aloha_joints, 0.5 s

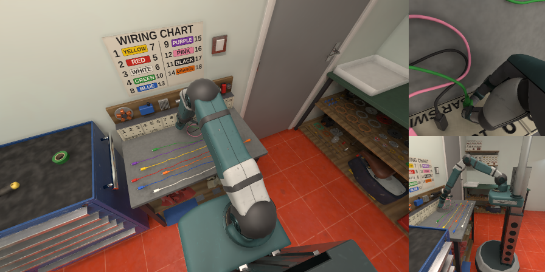R joints -7 57 92 -3 -119, 718 42 51, 76 -44 -49, -6 70 -72, 0, tips 17 37 124, 16 58 126, 7 45 63. Torso joints 705. Base. Camera 9 150 828, 57 -19 -80, -32 -95 0
[-0.119, 0.988, 1.598, -0.055, -2.080, 0.00, 0.017, 0.037, 0.124, 0.016, 0.058, 0.126, 0.007, 0.045, 0.063, 0.705, 0.000, 0.000, 0.000]

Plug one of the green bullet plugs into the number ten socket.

[-0.113, 1.016, 1.525, -0.019, -2.083, 0.00, 0.019, 0.067, 0.110, 0.022, 0.027, 0.110, 0.007, 0.045, 0.063, 0.705, 0.000, 0.000, 0.000]
